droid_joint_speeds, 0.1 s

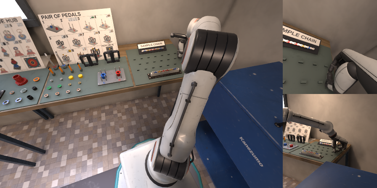R joints 39 21 88 2 38 -24, 636 -421 -3, 6 3 -100, 84 -53 3, 0, tips 25 55 155, 27 77 157, 9 62 95, -14 58 85, -30 57 76. Torso joints 251. Base. Camera 12 109 510, 59 -21 -78, -36 -93 -1

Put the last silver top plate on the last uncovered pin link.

[0.00, 0.00, 0.00, 0.00, 0.00, 0.00, 1.00, 0.000, 0.000, 0.000, 0.000, 0.000, 0.000, 0.000, 0.010, -0.015, -0.009, 0.006, -0.014, 0.000, 0.000, 0.000, 0.000, 0.000, 0.000, 0.00]
